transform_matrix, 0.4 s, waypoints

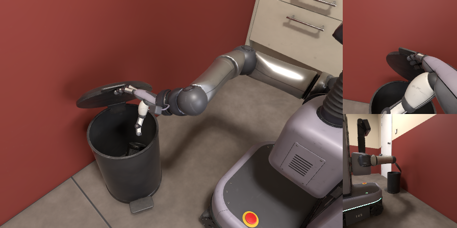R 449 284 522, 34 64 -69, 94 -25 22, 81, tips 13 -31 89, 18 110 90, 3 111 91, -11 111 88. Camera 34 511 1021, 49 -47 -74, -70 -72 0
matrix: 0.033 0.941 0.336 0.449 0.726 -0.254 0.639 0.284 0.687 0.223 -0.692 0.522; gripper: 0.081; thumb: 0.013 -0.031 0.089; index: 0.018 0.110 0.090; middle: 0.003 0.111 0.091; ring: -0.011 0.111 0.088

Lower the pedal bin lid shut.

matrix: 0.100 0.957 0.271 0.383 0.699 -0.262 0.666 0.300 0.708 0.123 -0.695 0.448; thumb: 0.013 -0.030 0.090; index: 0.018 0.111 0.090; middle: 0.004 0.111 0.091
